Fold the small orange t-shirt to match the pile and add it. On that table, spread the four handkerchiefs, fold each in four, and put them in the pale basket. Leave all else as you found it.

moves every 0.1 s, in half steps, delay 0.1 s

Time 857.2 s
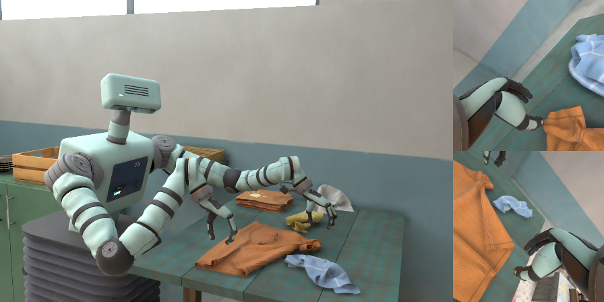C510 R499606523500600500591500460035t513515604i518564605m503563605e435607492 L576608566508600496409509541040t513487605i518435605m503434605e509591634

L484474498
hold
hold
L497496501
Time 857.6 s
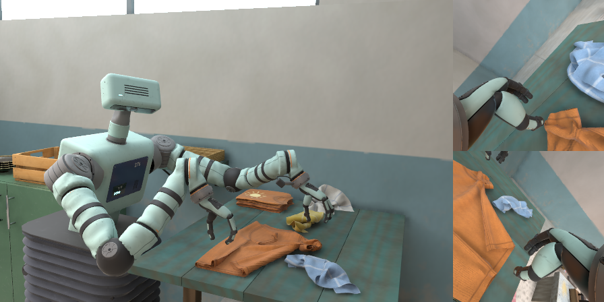C510 R499606523500600500591500460035t513515604i518564605m503563605e435607492 L574605566508600497409509541040t513487605i518435605m503434605e509590634

hold
R504500506t500504500i500496500m500497500e507502503 L499500504500498500500t500499500
R515506510500498500500t501509499i500495500e510500506 L503508508499494502500t500491499i500506500m500503500
R526516516499496502500t500501500i500499500m500499500e512500509 L510518513500488504500t500498500i500502500m500502500
R536522523500492500500t500505500i500497500m500498500e514500514 L515526517502484505500t500493499i500504499m500503499
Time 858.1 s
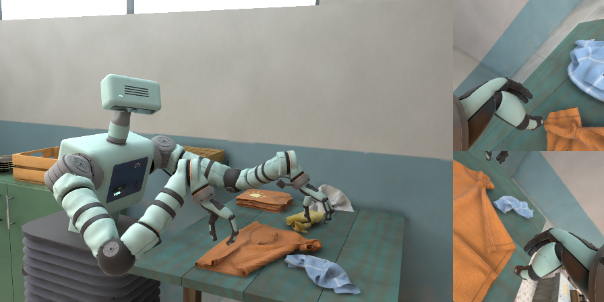C510 R502607524500600500592500460027t513520604i518560605m503561605e436606492 L575606567507600497408508537034t513483604i518438605m503436605e509591633

R537528525501492498500t501516496i500489497m500493498e513512522 L512532518502482505500t500501500i500499500m500502500
R534530524501492498500t500502500i500498500m500499500 L511534515502480505500i500499500
R526532521500492500500t499494501i500503501 L510536513502482505500
R519534518500492500500t499490502 L506536511502484505500
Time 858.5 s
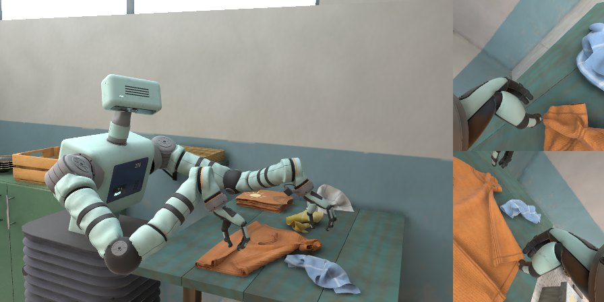C510 R510614529499600500594501466017t513527603i518555604m503558604e439609497 L578614570502600499403503524032t513482604i518438605m503438605e508592632

R511536515501492498500 L502538507500486504500
R508536514i500501500 L500540506
R503532510501498498500 L499536504500496500500
R500524506 L499526504
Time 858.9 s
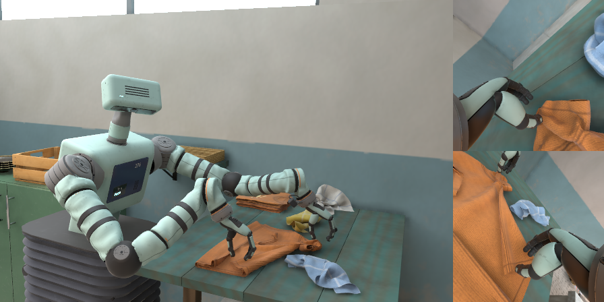C510 R513623532499600500595501470027t512519604i518559605m503559605e437613499 L580624572500600500401500516033t513483604i518437605m503438605e507595631

R499516502 L497516501
R497512501 L497512501
R497506501 L497508501
R498502499 Lt500501500
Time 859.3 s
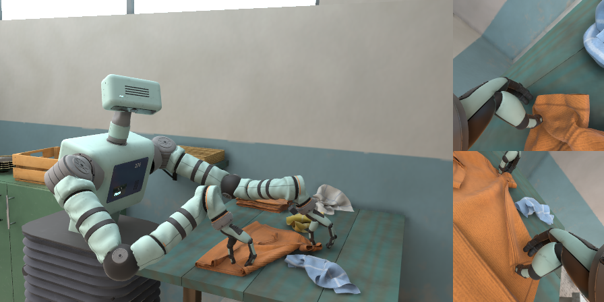C510 R513627532500600500596500470028t512519604i518559605m503560605e436614499 L580628572500600499401500515033t513483604i518437605m503438605e507596631

hold
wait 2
Lt500501501
R497500501t500504500i500496500m500496500 Lt500497501i500504500m500504500
Lm500505500
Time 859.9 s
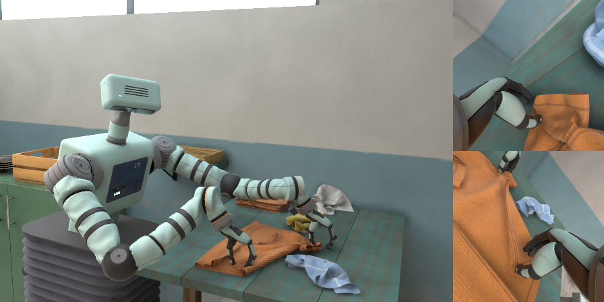C510 R513627532500600500596500470026t513520604i518559605m503559605e436614499 L580628572500600499401500515032t513483604i518438605m503439605e507596630

R495500502t500504500i500495500m500496500 L496504500t500495500i500504500m500505500
R495500502t500504500i500495500m500496500 Lt500495500i500504500m500505500
R495500502t500504500i500495500m500496500 L497504503t500494500i500504500m500505500
R495500502i500495500m500496500 Li500504500m500505500
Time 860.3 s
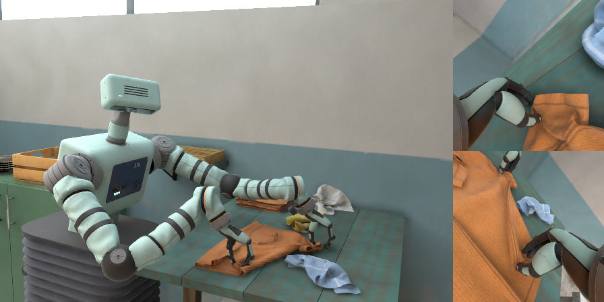C510 R512627533500600500596500470017t513524604i518554605m503554605e436614499 L579628572500600499401500515023t512480605i518444605m503446605e507596631

R495500502t500504500i500494500m500496500 L497504501t500494499i500504500m500505500
R496500500t500504500i500494500m500496500 L497504501t500493499i500504500m500505500
R496500500t500504500i500494499m500495500 Li500504500m500505500
R495500502t500504500i500493499m500495500 L497504503t501495500i500505500m500505500
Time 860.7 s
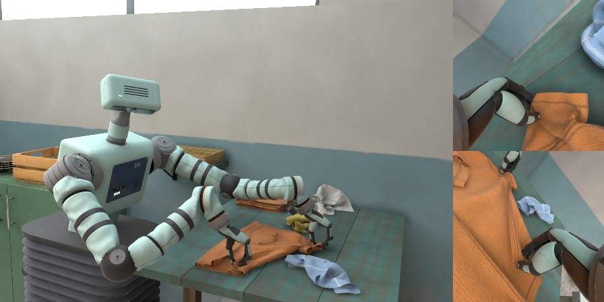C510 R512627533500600500596500471008t513528604i518548606m503549605e435615499 L579628572500600499401500515013t512475604i518448605m503452605e507596631

R495500502t500505500i500493499m500495500 Lt501495500i500505500m500505500
R495500502t500505500m500495500 Lt501495500i500505500m500505500
Rt500505500i500494499m500495500 Lt500498500i500505500m500505500
R497500501t500506500m500495500 Lt501500500i500505500m500506500
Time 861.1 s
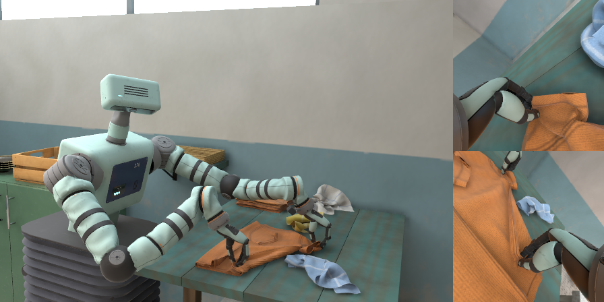C510 R511627533500600500596500470000t513531605i518544606m503544606e435615499 L579628572500600500401500515005t512473605i518454606m503457606e507597631

Rt500507500m500494500 Li500506499
Rt500508498i499495498m500497499 Li500506498
Rt502524490i497484493m501491495 L497504501t501495499m500502499
Rt505539480i495474486m502485492 Lt502480493i498511495m501507496
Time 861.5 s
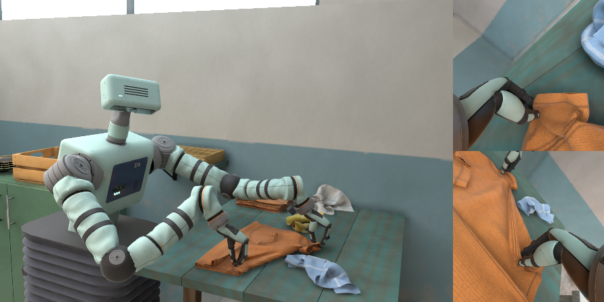C510 R511627533500600500596500470000t512533606i519543606m503542606e435615499 L579628572500600500401500515001t513473605i518459605m503461606e507597631

Rt507544474i494470482m502483490 Lt504467484i497518490m501511493
Lt506462478i498523486m501514491
hold
Rt507543474i494473483 Lt506462478i498524486
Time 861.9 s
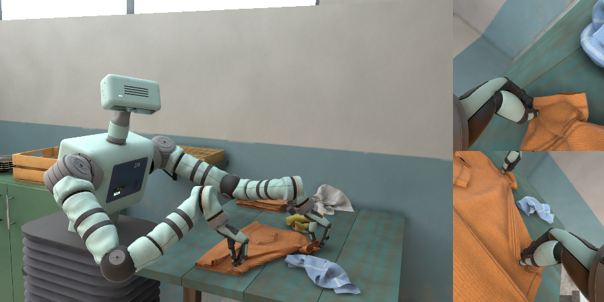C510 R511627533500600500596500470000t512534606i519540605m503541606e435615499 L579628572500600500401500515000t513471604i517459605m504462605e507597631

hold
hold
R498498499499496502500 L499496502t505461478i497525485
R497492497499494502500 L499488502500502500500
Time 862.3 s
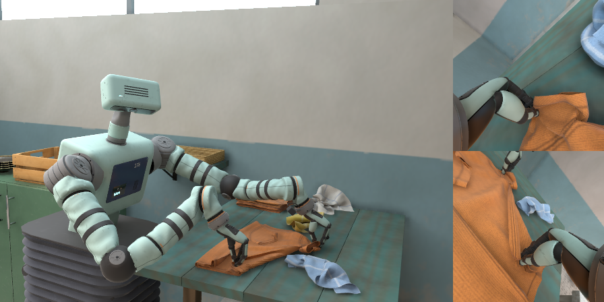C510 R511627533500600500596500472000t511535606i519540605m503541607e435615499 L579628572500600500401500515000t513470604i518459605m504466604e507597631

R498486493500492500500 L499476502i497526484
R497482492501488498500 L497464503501502498500m501505496
R497482490501488498500 L496462505501504498500
R497484490500488500500 L496464505500504500500
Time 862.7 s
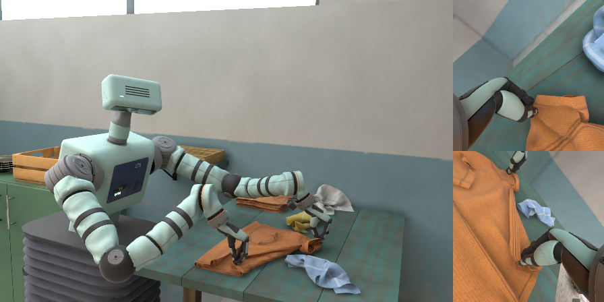C510 R511624531500600500598500479000t511535606i519540605m503541607e434613496 L579622573500600500402500518000t513467604i518458606m504470601e507595632

R498486489500486500500 L496466505500504500500
R501488487500486500500 L495466507500506500500e507482505
R501490487500486500500 L495464507500506500500e508482507
R499492487500486500500 L495466509500506500500
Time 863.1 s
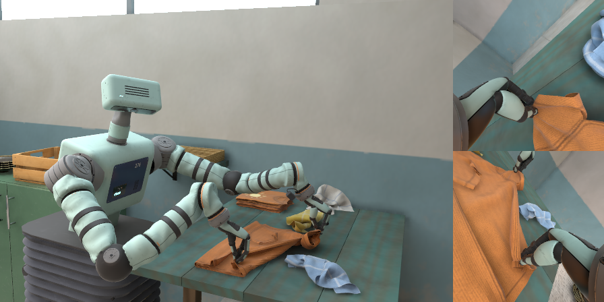C510 R511622528500600500600500490000t511535605i519540605m503541607e433611493 L578615574500600500402501521000t513467604i518458606m504470601e509592634

R498494489500488500500 L493474506
R498494493500492500500 L495480507500502500500
R499498497 L496488505
R498498499
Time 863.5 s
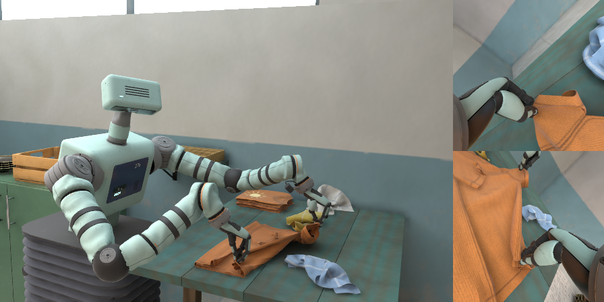C510 R511622527500600500600500496000t511535605i519539605m503542607e432611492 L578611575500600500403501524000t513467604i518458606m504470601e509591635

hold
hold
L497496501
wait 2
R498498499500498500500 L492490503500502500500
R497498497501496498500 L484484507499504497500
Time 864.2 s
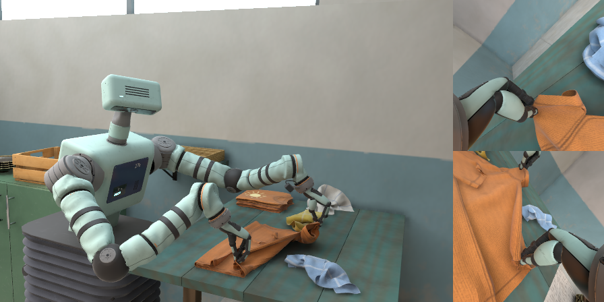C510 R512622527500600500600500496000t511535605i519539605m503542607e432611492 L578611575500600500403500524000t513467604i518458606m504470601e509591635

R496496494500496496500 L477478510498506495500i496528483
R497496492500496496500 L470472512498506493500
R497498492500494496500 L469472514498506493500
R496498494500494496500 L467476513498508495500
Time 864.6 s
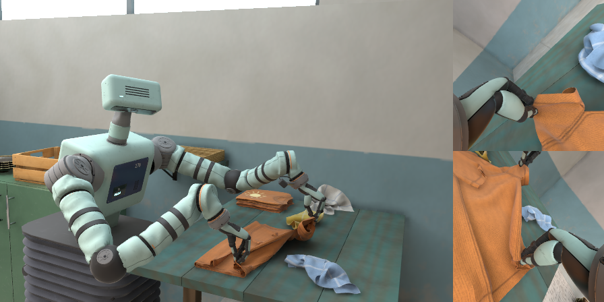C510 R511622525502600500600498500000t511535605i519539605m503542607e430612490 L573606577505600499404505528000t513467604i518458606m504470601e509594641

R498496495500494496500 L464480514498508495500
R498498495500494496500 L464482514498506493500
R496498494500496496500 L464484514498506495500
R496498494500496494500 L464486514498506495500
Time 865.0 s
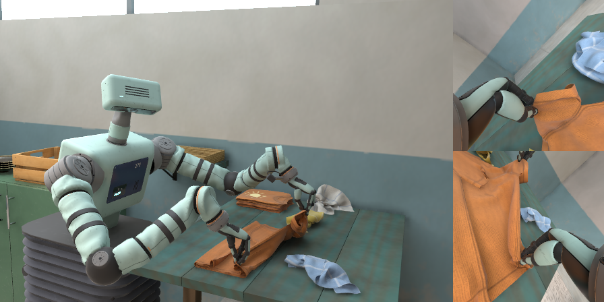C510 R511622524506600500600494504000t511535605i519539605m503542607e428612489 L566602579510599497406511533000t513467604i518458606m504470601e508598647

R496498494502494494500 L463486513497506492500
R496498494500494494500 L460488514497506492500
R497498497500496494500 L460490514496506494500
R496498499500496494500 L460492514498506495500
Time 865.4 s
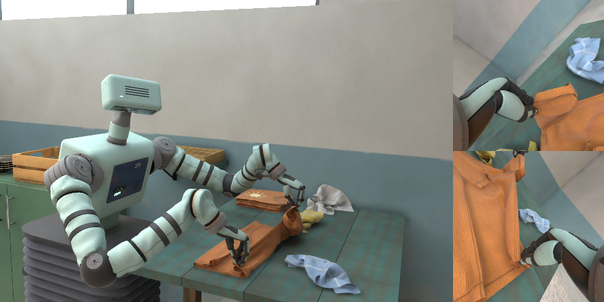C510 R511622522511599501599489508000t512535605i519539605m503542607e425614489 L558600582516599493408517536000t513467604i518458606m504470601e506601653

R496500499 L467494513498506495500
R497500497501498498500 L476496508500504496500
R498498499501498498500 L486496503
hold
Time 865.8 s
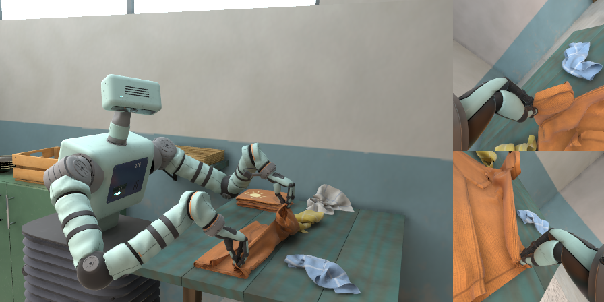C510 R511622522513599502599487510000t512535605i519539605m503542607e423615488 L552600585520598492410521539000t513467604i518458606m504470601e505603656

hold
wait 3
R498498499 L497498501
Re497498507 Le494496504
Re494492510 L499498502e490490505
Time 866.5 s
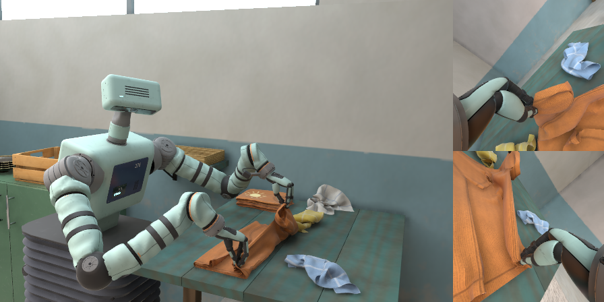C510 R511623522513599502599487510000t512535605i519539605m503542607e423615489 L552600584519598492410521539000t513467604i518457606m504470601e504603657

R497498501e489486511 L497498501e487486506
Re487484512 Le485486505
R497500501e486480514 Le481482505
Ri495475484e485476516 Le478478507
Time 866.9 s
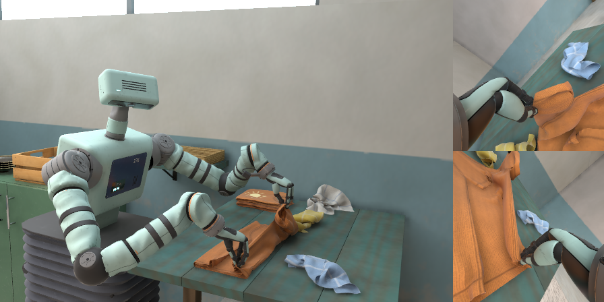C510 R511622522513599502599487510000t511535605i519539605m503542607e420611491 L552600584519598492410521539000t513467604i518457606m504470601e501599658

Re483472517 Le477476508
Re483470517 L497500501e476472508
Re484468519 Le476470506
Re484466519 Le476468506
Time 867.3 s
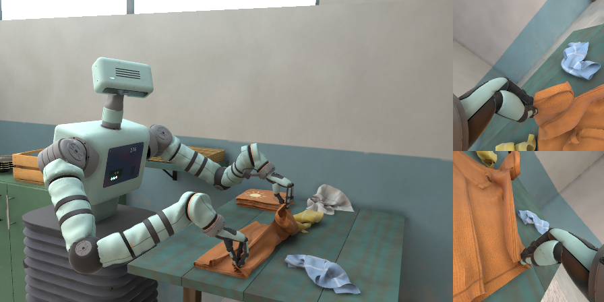C510 R511623522513599502599487510000t511535605i518539605m503542607e416604495 L552600584519598492410521539000t513467604i518457606m504470601e496593660

Re486464518 Le477468504
Re486464518 Le478468502
Re489464517 Le480466503
Re491464518 L499496502e480466501
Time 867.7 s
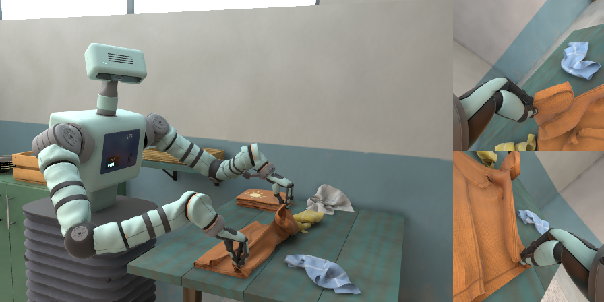C510 R511623522513599502599487510000t511535605i518539605m503542607e413596498 L552600584519598492410521539000t513467604i518457606m504470601e491585661

R498496499e491464518 Le480466501
Re493462517 Le483466500
Re494462515 Le484468498
R497496501e497468514 L497496501e486470499
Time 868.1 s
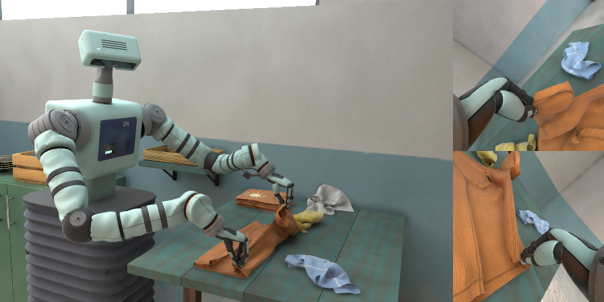C510 R511623522513599502599487510000t511535605i518539605m503542607e411588502 L552600585519598492410521539000t513467604i518457606m504470601e487578661

Re498474512 Le490476498
Re500480511 Le493480497
R498494499e501482509 L498494499e494484498
Re500486504 Le497488497
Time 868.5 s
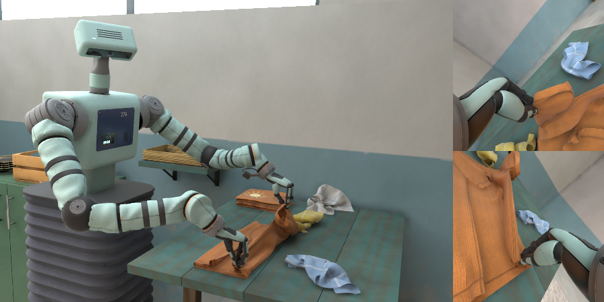C510 R511623522513599502599487510000t511536605i518539605m503542607e410583504 L552600585519598492410521539000t513467604i518457606m504470601e485573661

hold
hold
hold
hold
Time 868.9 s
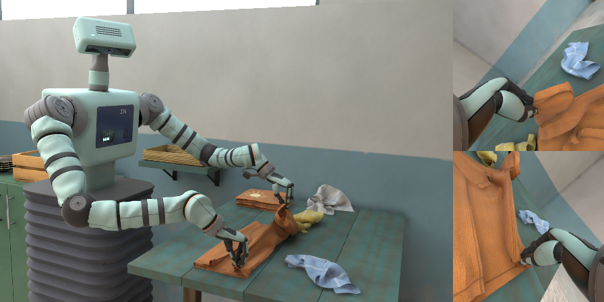C510 R511623522513599502599487510000t511536605i518539605m503542607e410582504 L552600585519598492410521539000t513467604i518457606m504470601e485573661

L497494501
hold
hold
L492496503498502499500
R498496499499500497500 L484498507497502497500
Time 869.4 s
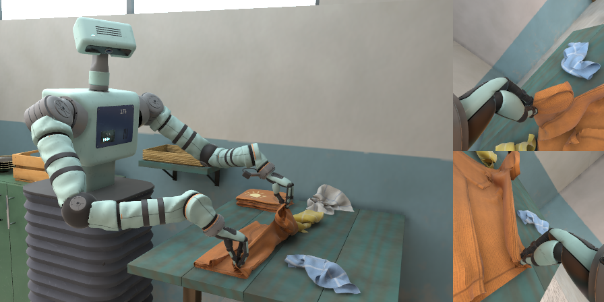C510 R511622522513599502599487510000t511536605i518539605m503542607e410582504 L551600585519598491411521540000t513467604i518457606m504470601e484573661

R498496499500500496500 L477502510497504492500
R498496499500500494500 L469506514495506490500
R498496499500500494500 L466508517495506490500
R496496499500500494500 L466510517495506492500
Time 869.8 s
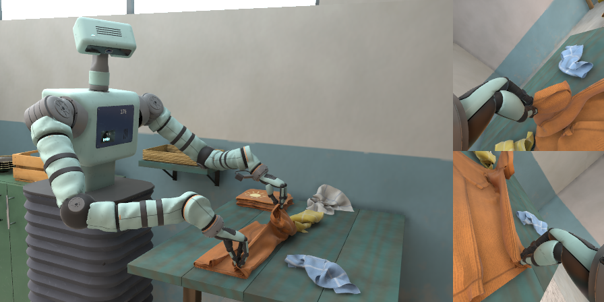C510 R511622522517599502598483510000t511535605i518539605m503542607e409583504 L546601587526596487414528542000t513467604i518457606m504470601e480577668

R498496499500500494500 L466514515495506492500
R498496499500500494500 L469514514495506490500
R498496499500500494500 L472516513495506490500
R497498501500500494500 L472520513495506492500
